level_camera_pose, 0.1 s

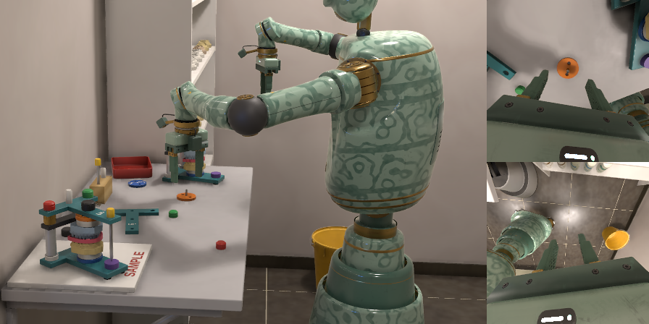R 90 445 2420, 1 100 -1, -27 1 96, 40. L -135 570 1841, 1 100 -1, 73 0 68, 72. Base. Camera 1486, 1 28 96, 100 -3 0
R523611855501600499473501596040 L466642710501600499573500568072 B500500500

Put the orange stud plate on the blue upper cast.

L466645710
